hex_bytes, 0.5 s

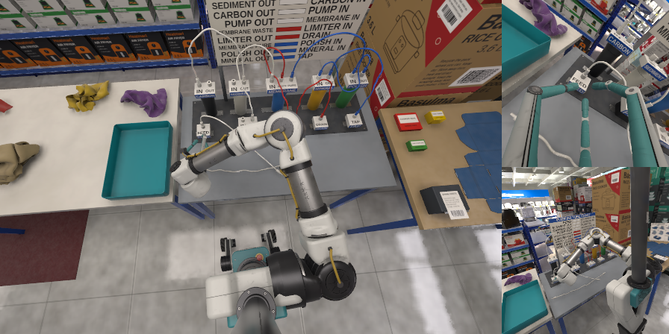R -223 839 450, -13 50 85, 99 -3 16, 32, tips 0 -23 199, 19 11 199, -20 11 200. Base. Camera 1738, 0 93 36, 100 0 0

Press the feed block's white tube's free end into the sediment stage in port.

7F77FF7898007CC7E0D11800800800800800800800800800800800800
